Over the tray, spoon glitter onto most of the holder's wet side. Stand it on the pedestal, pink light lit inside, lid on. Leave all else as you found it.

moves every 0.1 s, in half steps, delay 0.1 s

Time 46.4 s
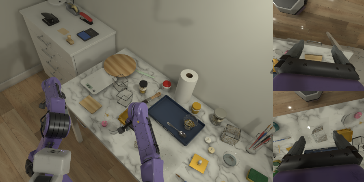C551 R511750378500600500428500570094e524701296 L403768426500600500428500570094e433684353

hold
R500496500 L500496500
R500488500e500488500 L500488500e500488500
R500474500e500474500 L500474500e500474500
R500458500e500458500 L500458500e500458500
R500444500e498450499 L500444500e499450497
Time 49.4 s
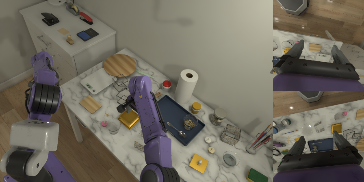C551 R511708378500600500428500570094e525659296 L403727426500600500428500570094e433643353

B543501522
R506506510 L505504507 B555501527
B562502530
B566502531
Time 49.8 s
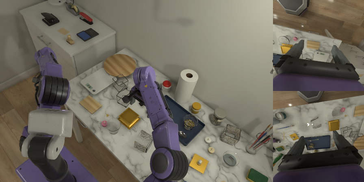C551 R516708394500600500425500566094e534659312 L406727435500600500425500566094e440643364

B566502532
B563502529
B556501526
B546501521
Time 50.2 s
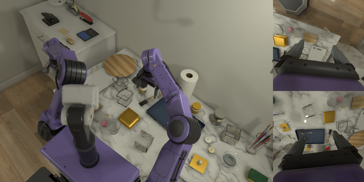C551 R524708421500600500419500559094e549659341 L410727452500600500419500559094e450643384

B533501515
R498496492 B519500510
hold
hold
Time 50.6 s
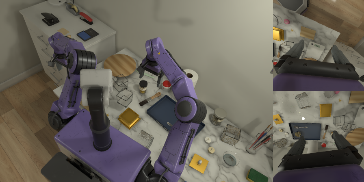C551 R527709436500600500416500555094e556659357 L412727462500600499416500555094e455643396

hold
hold
L502502504
hold
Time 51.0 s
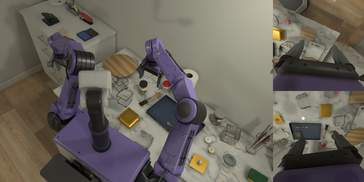C551 R527708435500600500417500555094e556659356 L412727461500600500416500555094e455643396

hold
hold
hold
R502502501
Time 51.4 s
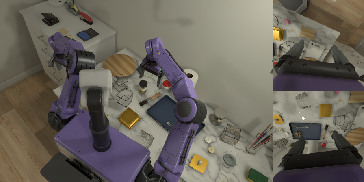C551 R527708435500600500417500555094e556659357 L412727461500600500416500555094e455643396

R506504506503502499500
R512508511507504500500
R520510518513506498500
R525516526517508498500
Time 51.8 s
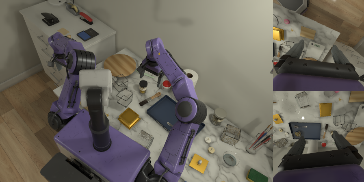C551 R528709436500600501417499556094e556659356 L412727462500600500416500555094e455643396

R532520532520512498500
R534524540523514500500
R539524545530516501500
R538526550535516504500e538512485
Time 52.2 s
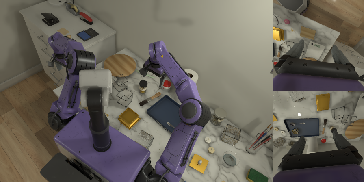C551 R533712441502599512421494560094e560661356 L412727461500600500416500555094e455643396

R537526551539518508500
R535524555541520512500
R529520558546520517500
R525516558549520523500e552524477
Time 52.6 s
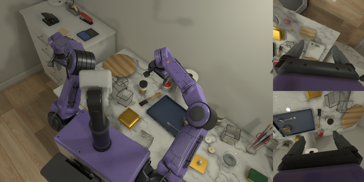C551 R539717450500595533428478565094e568664353 L412727461500600500416500555094e455643396

R517510556552518530500e555526472
R509504549553516537500e557530468
R498494543554514542500e557534468
R491482536556508548500e555536465
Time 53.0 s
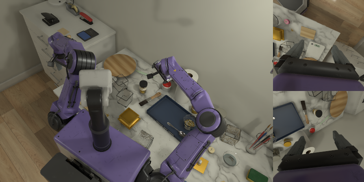C551 R542719460492580559441448562094e577668349 L412727461500600500416500555094e455643396

R483468530557502549500e550536464
R478454522559492545500e544536468
R467442513563482539500e538534473
R454434504566468526500e529530482
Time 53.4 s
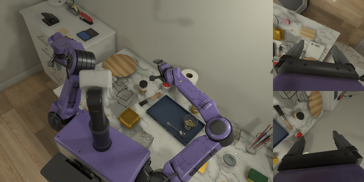C551 R540715466475553581462417541094e585674344 L412727461500600500416500555094e455643396

R435436488566452510500e518524492
R418452469561436491500e509518501
R409482450553424475500e501514510
R406520430541418461500e496510516
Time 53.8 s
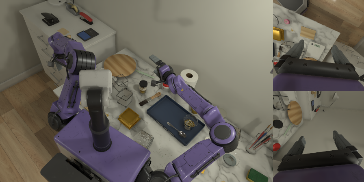C551 R531704465450517585466406499094e589678342 L412727461500600500416500555094e455643396

R414562414529414450500e492508518
R434598402516414440500e491506520
R463630396502418432500e490506522
R498650395493422424500e488504521
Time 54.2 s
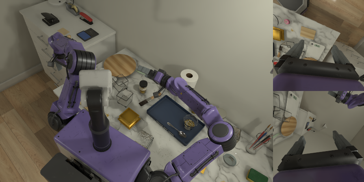C551 R516711451419519556454420461094e588680344 L412727461500600500416500555094e455643396

R534662397484430419500e488504521
R569660404477438415500e487502518
R599650412475448412500e488500516
R624634424473456411500e488502516
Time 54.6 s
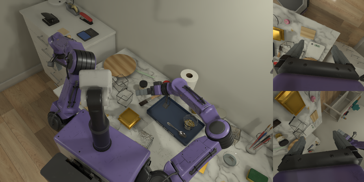C551 R519737433421558518444440443094e587681347 L412727461500600500416500555094e455643396

R640612437475464412500e488502516
R650588452477472415500e488502516
R650566464479478419500e489500515
R645544472484482424500e490500513
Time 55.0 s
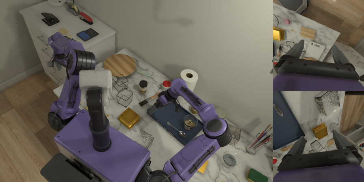C551 R541757422458590492433463436094e586682349 L412727461500600500416500555094e455643396

R633526482487486430500e491500511
R615512488489490438500e492500509
R596504493492492449500e492500509
R578498496493494459500e493500508
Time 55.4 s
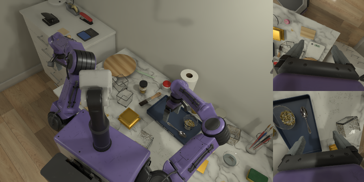C551 R564764417498598482428486432094e585682351 L412727461500600500416500555094e455643396

R558496499497496468500e494498506
R537494500498498480500e498502503
R518496501500498488500e499500502
Re499500502
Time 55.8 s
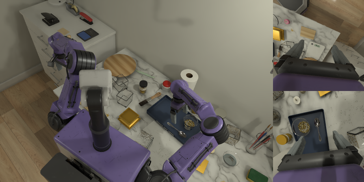C551 R575763417519596479428499430094e584682352 L412727461500600500416500555094e455643396

hold
hold
R493510505500500500460 L515504497498494496500
R487524511499500502460 L536508493497486494500
